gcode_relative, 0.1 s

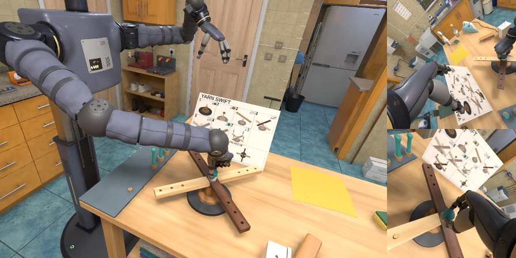R 626 -17 137, 0 -1 -100, 1 100 -1, 14, tips 15 26 124, 15 68 125, 7 44 65, -10 41 57, -21 40 52. L 477 263 478, 0 0 -100, -100 0 0, 96, tips 15 12 123, 21 -106 124, 4 -106 125, -13 -107 122, -28 -104 102. Base. Camera 752 -606 648, -31 81 -50, 91 40 8

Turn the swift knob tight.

T1 G91 G1 X-0.5 Y-0.3 Z-0.2 A0.3 B-0.2 C-7.9 S0.4
T1 M100 (middle) 0.0 1.0 -0.6
T1 M100 (ring) -0.9 0.8 -0.6
